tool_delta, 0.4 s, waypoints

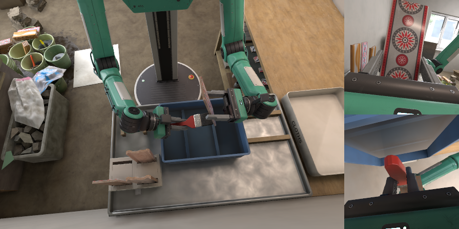R 28 661 241, 88 47 8, -8 -1 100, 19. L 104 531 262, -97 -23 -8, -8 0 100, 75. Base. Camera 1570, -3 92 40, 100 3 0

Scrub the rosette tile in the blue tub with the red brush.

R438507434501500500481 L501502501500501500490 B500500500
